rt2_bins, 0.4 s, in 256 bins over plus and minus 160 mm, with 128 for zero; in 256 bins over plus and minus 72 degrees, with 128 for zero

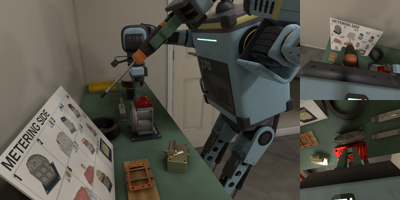R 442 19 1021, 0 0 -100, 0 -100 0, 16. L 442 364 1253, 73 0 -68, 0 -100 0, 29. Base. Camera 535 779 1276, -18 -92 -35, -98 20 -3

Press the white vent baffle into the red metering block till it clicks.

0 127 128 129 128 128 128 237 128 128 128 128 128 128 229 128 128 128
